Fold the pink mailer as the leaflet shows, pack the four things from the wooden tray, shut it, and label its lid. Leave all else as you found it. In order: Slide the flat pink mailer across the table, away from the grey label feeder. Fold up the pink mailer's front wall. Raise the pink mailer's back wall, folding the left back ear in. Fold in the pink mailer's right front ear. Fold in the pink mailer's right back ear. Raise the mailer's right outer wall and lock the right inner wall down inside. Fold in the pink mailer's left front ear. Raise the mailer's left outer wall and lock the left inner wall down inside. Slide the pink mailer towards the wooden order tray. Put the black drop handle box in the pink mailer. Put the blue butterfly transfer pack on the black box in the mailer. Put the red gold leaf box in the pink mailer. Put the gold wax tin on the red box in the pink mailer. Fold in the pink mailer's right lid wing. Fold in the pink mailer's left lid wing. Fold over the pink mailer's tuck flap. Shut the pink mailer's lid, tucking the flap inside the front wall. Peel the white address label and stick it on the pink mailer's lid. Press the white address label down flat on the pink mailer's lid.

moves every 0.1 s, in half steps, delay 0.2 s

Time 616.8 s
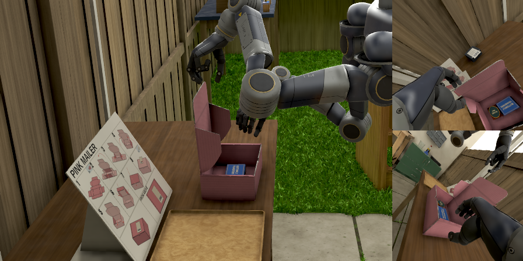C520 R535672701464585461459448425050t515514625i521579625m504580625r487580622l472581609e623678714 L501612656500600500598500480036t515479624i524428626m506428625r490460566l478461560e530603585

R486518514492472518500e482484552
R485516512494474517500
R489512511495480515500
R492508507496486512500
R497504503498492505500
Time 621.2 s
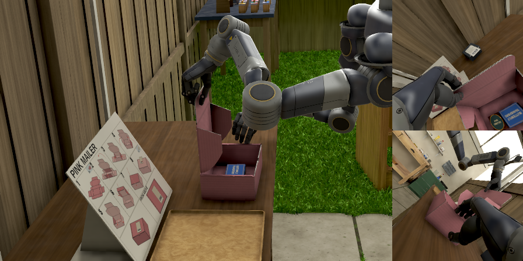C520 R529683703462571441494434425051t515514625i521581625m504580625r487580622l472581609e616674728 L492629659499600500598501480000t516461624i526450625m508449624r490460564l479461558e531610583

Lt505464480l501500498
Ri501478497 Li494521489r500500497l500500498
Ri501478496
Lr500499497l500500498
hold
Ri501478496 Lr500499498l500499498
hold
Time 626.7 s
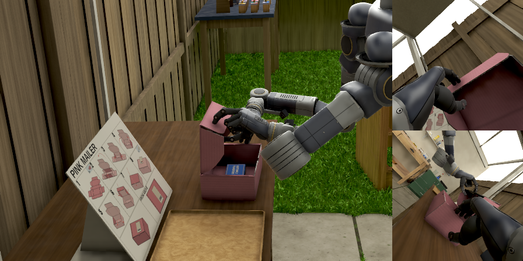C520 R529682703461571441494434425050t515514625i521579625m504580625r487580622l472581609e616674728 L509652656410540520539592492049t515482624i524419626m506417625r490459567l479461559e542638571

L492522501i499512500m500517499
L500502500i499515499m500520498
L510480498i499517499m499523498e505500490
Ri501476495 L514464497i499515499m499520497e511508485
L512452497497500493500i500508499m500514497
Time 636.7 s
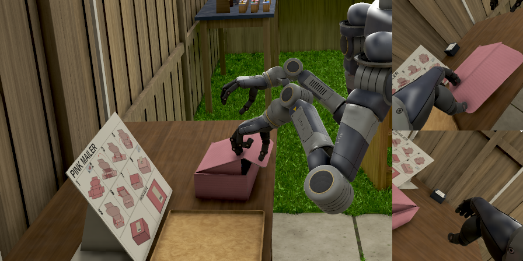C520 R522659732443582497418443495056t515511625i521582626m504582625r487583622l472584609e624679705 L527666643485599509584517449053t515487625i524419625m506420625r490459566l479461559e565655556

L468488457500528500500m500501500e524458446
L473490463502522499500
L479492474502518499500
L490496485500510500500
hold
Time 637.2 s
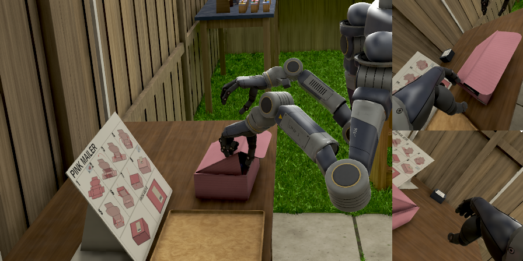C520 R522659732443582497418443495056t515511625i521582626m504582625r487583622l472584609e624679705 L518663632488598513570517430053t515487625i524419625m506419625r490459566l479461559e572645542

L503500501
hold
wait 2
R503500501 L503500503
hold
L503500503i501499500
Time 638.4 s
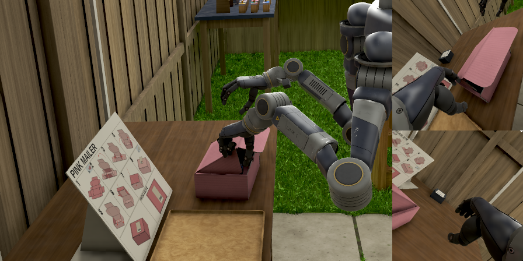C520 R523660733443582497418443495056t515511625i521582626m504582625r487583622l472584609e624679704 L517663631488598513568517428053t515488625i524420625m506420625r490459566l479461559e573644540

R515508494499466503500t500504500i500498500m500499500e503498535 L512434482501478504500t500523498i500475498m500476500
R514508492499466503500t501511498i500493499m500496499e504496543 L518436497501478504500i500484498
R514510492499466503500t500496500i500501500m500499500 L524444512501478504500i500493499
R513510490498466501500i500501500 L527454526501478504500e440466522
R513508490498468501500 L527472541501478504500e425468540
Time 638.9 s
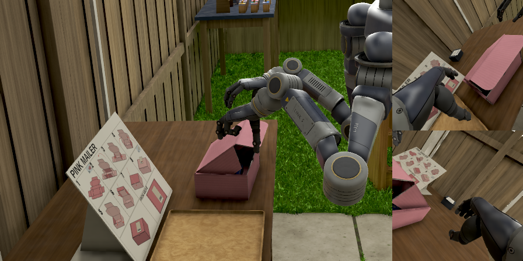C520 R526662730444581481423441475042t516521624i521577625m504579625r487580622l472582609e624678711 L520649629483598512578521441096t515510623i524394624m506395625r490459566l479461559e570640539

R511508489499468503500 L528488554501478504500t500501500e417476563
R511508489499466503500 L529498562501476504500e414482581
R511508489498466501500 L527502564501476504500e417482599
R510510487498468501500 L530504566503478503500e427484610
R508512486499468503500 L529504564503478503500e440486616
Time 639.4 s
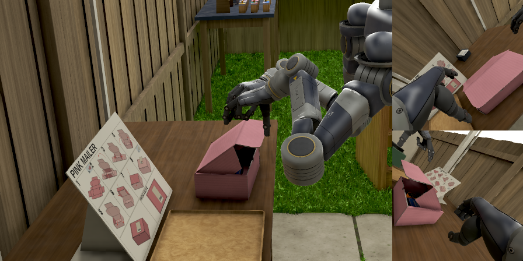C520 R529664727452580464436440453050t515515624i521579625m504579625r487580622l472582609e624676721 L527644642477597509588524460096t515513623i524394624m506394625r490459566l479461559e550633553

R505512481500468506500 L526502554501482504500
R503516475504470509500 L521502541501486504500
R501520470505472513500 L512500521
R499522464505474517500 L506500504500498500500
R497524460505474519500
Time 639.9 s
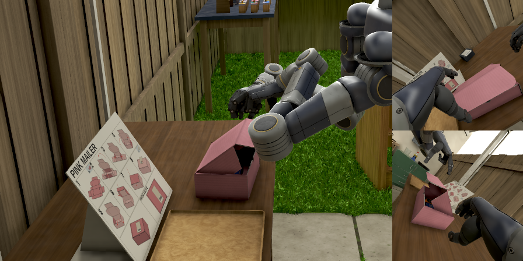C520 R530668721460578451456437436050t515515624i521579625m504579625r487580622l472582609e621673730 L533645656473596507593528476096t515512623i524394624m506394625r490459566l479461559e536630581

R497524458507474519500
R495524461505474519500
R496524463505476517500
R496520469504484511500
R497518475
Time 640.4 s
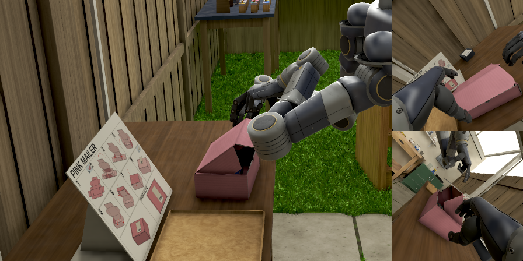C520 R529675711460573445485436425050t515515624i521579625m504579625r487580622l472582609e617673730 L533645656473596507593528476096t515512623i524394624m506394625r490459566l479461559e535630583

R497516482
R499516486
R500520489
R500522494
R501520497
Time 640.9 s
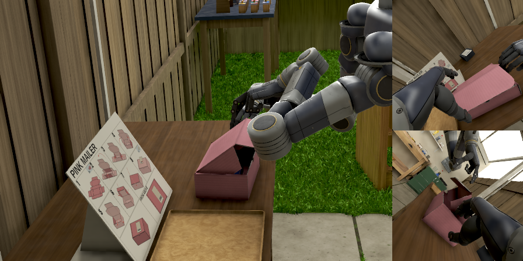C520 R528680705460573444491436423050t515515624i521579625m504579625r487580622l472582609e616673728 L533645656473596507593528476096t515512623i524394624m506394625r490459566l479461559e535630583

R502514499
R501512497i500497500
hold
Ri501493500
Ri501492500
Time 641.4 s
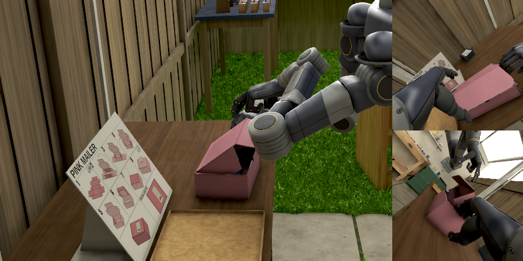C520 R528683705459572443491435424052t515515624i520584625m504579625r487580622l472582609e616674727 L533645657473596507593528476096t515512623i524394624m506394625r490459566l479461559e535630583

Ri501491500
Ri501490500
L499498496
Ri501489500
Ri501488500
Ri501488500
Ri501487499
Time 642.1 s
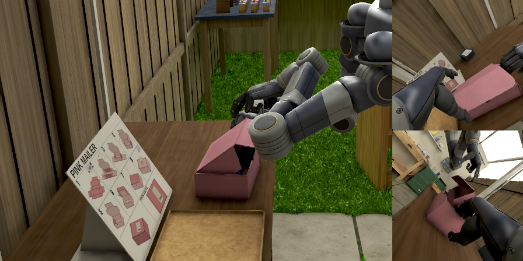C520 R528683705459571443491435425052t515515624i520583626m504579625r487580622l472582609e616674727 L533644656473596507593528476096t515512623i524394624m506394625r490459566l479461559e536630582

hold
Ri501486499
L501500497
Ri502486499
Ri501485499
R501510497
Ri501484498
hold
Ri501483498
hold
Ri501483498
Ri501482497
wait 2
Ri501482497
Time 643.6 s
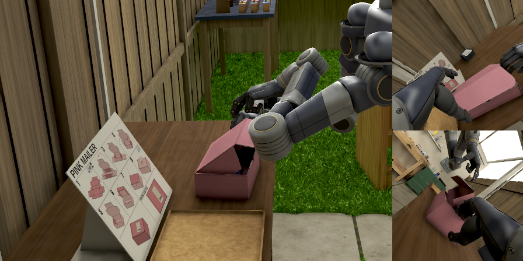C520 R528683705459571443491435425051t515515624i521581625m504579625r487580622l472582609e616674727 L533645656473596507593528476096t515512623i524394624m506394625r490459566l479461559e536630582

hold
hold
Ri501482497
Ri501481497
hold
hold
hold
hold
hold
Ri501480497
hold
hold
Ri500480497
hold
hold
Ri501479497
Ri501479497
hold
hold
hold
hold
hold
hold
hold
hold
Ri500479496
hold
Ri500478496
hold
hold
hold
hold
hold
hold
hold
hold
hold
hold
hold
hold
Ri501478496
hold
hold
hold
hold
hold
hold
hold
hold
hold
Ri500477495
hold
hold
hold
hold
hold
hold
hold
hold
hold
hold
Ri501478496
hold
hold
Ri500478496
hold
hold
hold
hold
hold
hold
hold
hold
hold
hold
hold
hold
hold
hold
hold
hold
hold
hold
hold
hold
hold
hold
hold
hold
Ri501478496
hold
hold
hold
hold
hold
hold
Ri500478496
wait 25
L499502503
L496514512499500496500
L494528522497500493500
L494534528498500490500
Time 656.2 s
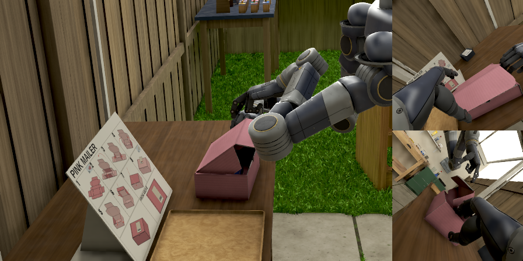C520 R528682705459571443491434425050t515514624i521579625m504579625r487580622l472582609e616674727 L532645656473596507593527476096t515512623i524394624m506394625r490459566l479461559e536630582

L495534526499500492500e503510512
L496532517499500492500e503508501
L496530506500500494500
L498530501498500494500
L497530499498500494500t500498501i500502501m500501500
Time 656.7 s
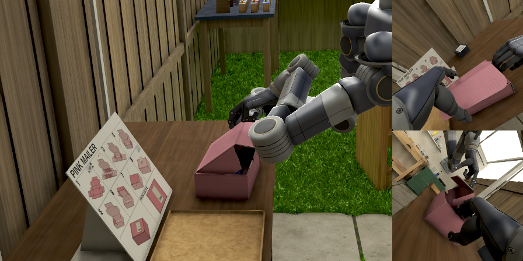C520 R528682705459571443491434425050t515514624i521579625m504579625r487580622l472582609e616674727 L531654662482598505595519476096t515512623i524394624m506394625r490459566l479461559e536633585

L490526502499500492500
L483524505t500497501i500503501m500503500
L483522505501500508500
L486520503504500520500t500496501i500499500m500504500
L493516503506500521500t500493502i500501500m500502501r500500499
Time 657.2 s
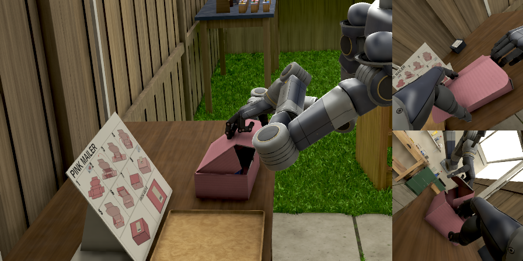C520 R528682705459571443491434425050t515514624i521579625m504579625r487580622l472582609e616674727 L528662663486599504596515475096t515511623i524397625m506396625r490459566l479461559e538637582

L494510502505500519500t500489503i500503501m500503501r500500497l500500498e501500491
L494508502505500517500
L494508502504500516500i500504501m500504500r500500497l500500497
L496506501503500512500r500500497
L496502501503500507500r500500497l500500498
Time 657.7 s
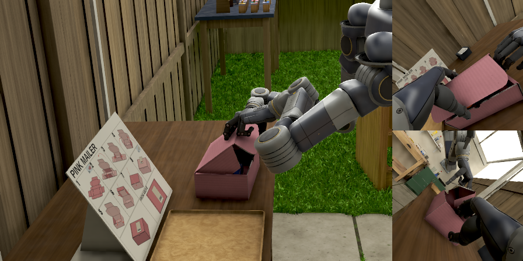C520 R528682705459571443491434425050t515514624i521579625m504579625r487580622l472582609e616674727 L526665663467594508591534476093t515506625i524398626m506398626r490459564l479461558e539638580

L496500501503500507500r500500497l500499498
L498500501503500507500r500499498
L498502501503500507500i500502501
L496500501501500508500m500502501
L496500501502500510500
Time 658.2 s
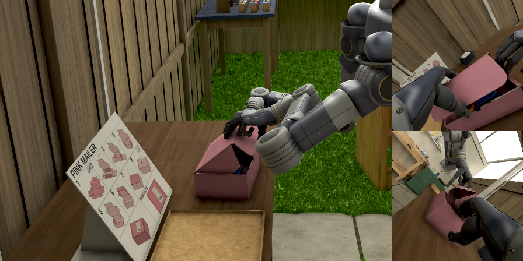C520 R528682705459571443491434425050t515514624i521579625m504579625r487580622l472582609e616674727 L525665664459591511588543477089t515504625i524400626m506400625r490459560l478460555e540638580

L498500501504500509500t500495500i500502500m500502500r500500499l500500499
L498502501504500509500t500493501r500499498l500500498
L498502501503500514500l500499498e497496503
Re503498507 L500502500504500516500t500492500i500502500m500503500r499499498
L500502500504500516500i500503500r499499498l500499499
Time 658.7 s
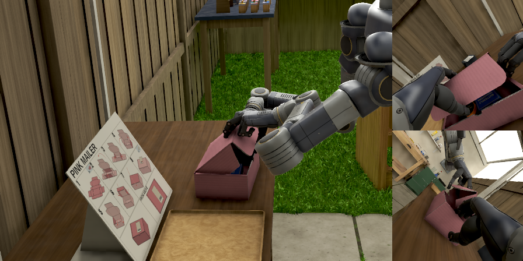C520 R528682705459571443491434425050t515514624i521579625m504579625r487580622l472582609e616674727 L524665664450586513583551479082t515500626i524403626m506403626r490458559l478459553e540639579

L500504500503500514500t500494500m500503500
L500502500503500514500t500495500i500504500m500504500l500500499
Lt500495500i500504500m500505500r500500499
Lt500495500
Lt500494499i499504500
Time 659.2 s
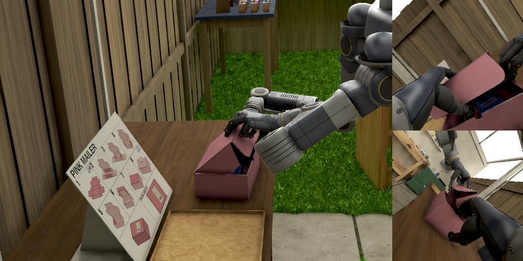C520 R528682705459571443491434425050t515514624i521579625m504579625r487580622l472582609e617674728 L523665664439578516575563480073t515494626i524406626m506406626r489457557l478458552e540638580

L503500501m500504499
Lt499494499i500505500m500505499
Lt499492500i500507500m500507500
Li500507500m500508500
L500500500t500493500i500505500m500506500
L500502500497500493500t500497500i500501500m500501500
L498502501495500483500t500501500i500499500m500499500
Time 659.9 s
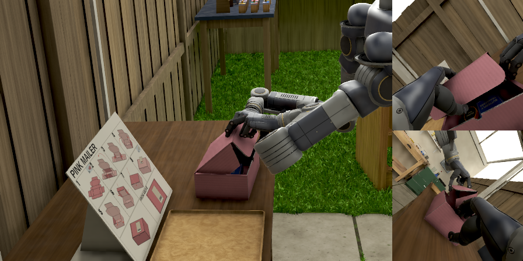C520 R528682705459571443491434425050t515514624i521579625m504579625r487580622l472582609e617674728 L523665664439578516575563481070t515492625i524408626m506408625r490457556l478458551e540639581

L496502501496500478500t500502500i500498501m500498500
L494504502494500479500t500499500i500500501m500501500
L494506502494500479500t500499500i500500501m500499500e497492497
L494506502495500476500t500504500i500496500m500496500r500500501
L492508501495500476500t500512500i499495500m500492501r500501505l500500501
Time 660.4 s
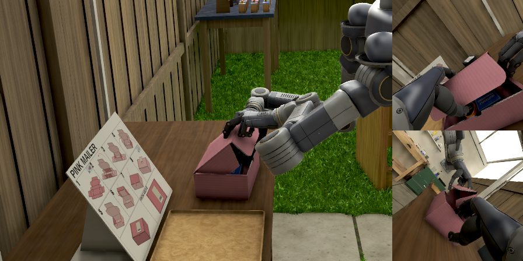C520 R528682705459571443491435425050t515514624i521579625m504579625r487580622l472582609e617674728 L523665664451587512584550479078t515496624i524403626m506404625r490457556l478458551e540639580

L490508502493502477500t500510500i500496500m500496501l501502505
L490508502493502477500t501511498i500493498m500492500r500501510l501501504
L494506502496500478500t500502500i500496499m500496500r500501509l501503504
L494506502r500500509l501502503
L492506501t500496501i500504501r500499505l500501504
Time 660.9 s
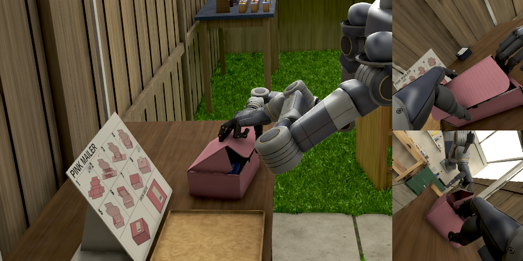C520 R528682705459571443491434425050t515514624i521579625m504579625r487580622l472582609e617673728 L522667664470595508592531476096t515510624i524395624m506393625r490460562l478460555e540638579

Ri501479496 L492506501501500502500m500502500r500499500
L492508501t500489503i500506502m500505501r500500498l500499501
L492506501501500502500t500484503i500507502m500508501r500500497l501499498
L492504501501500502500t500480504i499507502m500508501r500500497
L494504500501500502500t500485503i499504501m500504500r500500497l501499497
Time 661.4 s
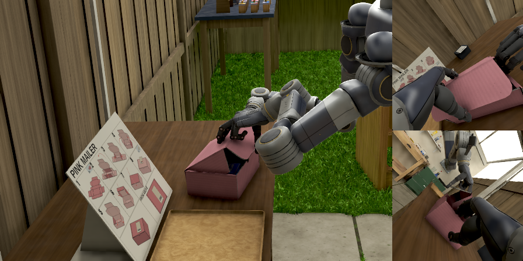C520 R528682705459571443491434425050t515514624i521579625m504579625r487580622l472582609e617673728 L521667664471595507592530476096t515511623i524397625m506395626r490460566l478461559e540638579

L494504502501500502500t501491502r500500497
L496502501t501497500i500501500m500499500r500500497l500500498
L498498501501500502500m500499500l500500498
L498498501501500504500r500499498
Ri501480496 L498498501t500497500m500501500e497494497
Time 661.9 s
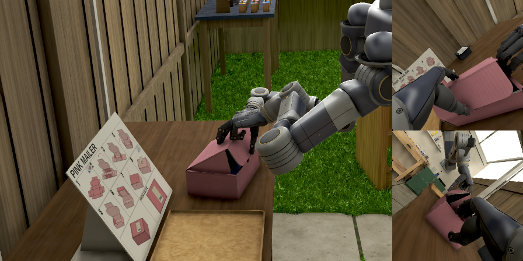C520 R528682705459571443491434425050t515514624i521579625m504579625r487580622l472582609e617673728 L520668665469595508592532476085t515500626i523402626m506399626r490460562l479460555e540638579

L500498500501500504500t500496500i500501500
L500498500501500504500
L502500499501500504500m500501500
L504500500501500504500t500495501i500501500m500501500
L504500500501500504500m500502500
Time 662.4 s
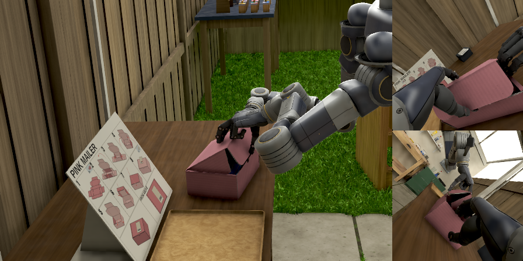C520 R528682705459571443491434425050t515514624i521579625m504579625r487580622l472582609e617674728 L520667665466594509591535477084t515501625i523403626m506400626r490459560l479460554e539637579

L502500499501500504500
Lt501496500l500500501
L500500500
Ri500480496
Lt500496500i500501500
Lm500501500
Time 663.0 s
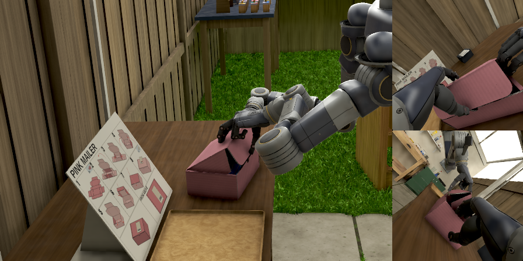C520 R528682705459571443491434425050t515514624i521579625m504579625r487580622l472582609e617674728 L520667665464593510590538477081t515499625i523404626m506401626r490459560l478460555e540638579

Li500501500
Lt501496500i500501499m500502499
Ri501481496 Lt501495500
Li500502500
R500520500 Lt500493500i500503500m500502500
R501524497 L499500503m500503500r499499499l500499499
R501528497i501480497 L501500513499504496500t500496500m500502500
R500530496 L502500523496508491500t501497500
Ri501477497 L502500527496508491500t502499500r500500501l501501501
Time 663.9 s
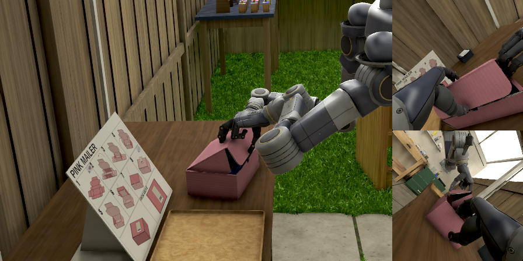C520 R528683705459570442491434425051t515514624i521581625m504579625r487580622l472582609e617674728 L520667665464593510590537477073t514495625i523408626m506406625r490459560l478459554e540638579

Ri501476497 L502500527496508491500t501500500m500499500
Ri501475496 L501500525498508490500i501500500r500501502l501501502e491490516
Ri502474496m501498500 L501500525498508490500t501500500r500501502
Ri502473496m501497500 L501500525498508490500i500499500r500501502l500500502
Ri502472496 L499502524496508491500t502507500i500495500m500498500r500500505l500501504
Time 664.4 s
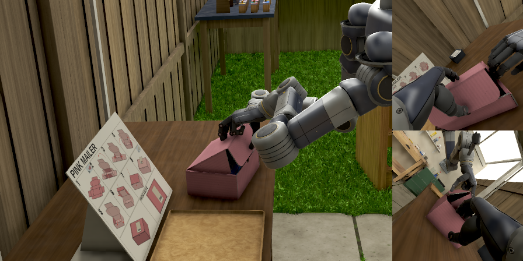C520 R528684705458570441492433426053t515515624i520583625m503581625r487580622l472582609e617674727 L521667672473596509591528469075t513496624i524409626m506405625r490459561l479460556e538636583

R500526494 L496502523496504489500t502507500r500500504l500501503
Ri501471495m500497499 L493502520495500487500t503506500m500499500r500500502l500500502
Rm500496499 L490504519495500487500t503502500r500500501
Ri501470494 L488504518497500486500
Ri501469494 L484504515496500484500t503497501
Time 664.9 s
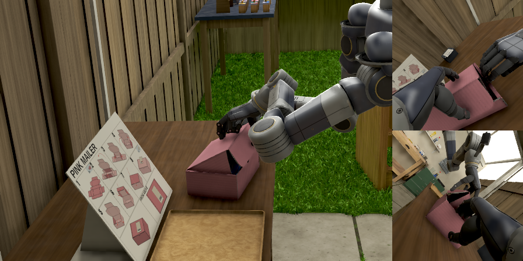C520 R528683705458569441492433426052t515514624i521583625m504581625r487580622l472582609e617674728 L521668678485599505592516464088t514506624i524404626m506404625r490460566l478461559e536635589

L482506509494500485500t503495501
Ri501468494 Lt503493502
Rm500497500 L496500501501500497500t504492502
Ri500468493m500499500 Lt504491502
Rm500500501 Lt504491502
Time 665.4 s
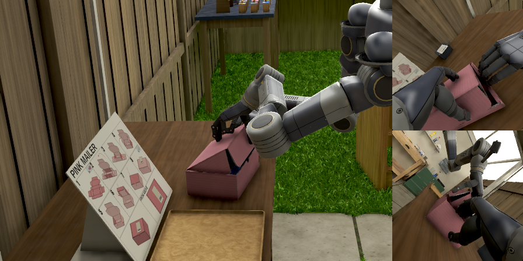C520 R528683705458569441492433427051t515514624i521583626m504578625r487580622l472582609e617674728 L518669681496600501593504463090t514508623i524404626m506404625r490460566l478461560e536633593

Rm500501500 Lt504491502
Lt504491501
Ri501468493m500501500
Lt504492501
Ri501468492
